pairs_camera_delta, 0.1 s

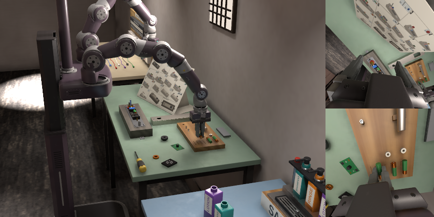R 185 128 2014, 1 93 37, 97 -11 23, 13. L -74 -301 2405, 0 93 37, 88 18 -44, 94. Base. Camera 938, 0 -93 -38

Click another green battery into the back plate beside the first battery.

R: position x=-45 y=-25 z=+29 rotation rx=+0.0 ry=-0.2 rz=+0.3 grip=-13 | L: position x=+0 y=+0 z=+0 rotation rx=-0.1 ry=+0.0 rz=-0.1 | base forward=+0 left=+0 turn_left=+0.0
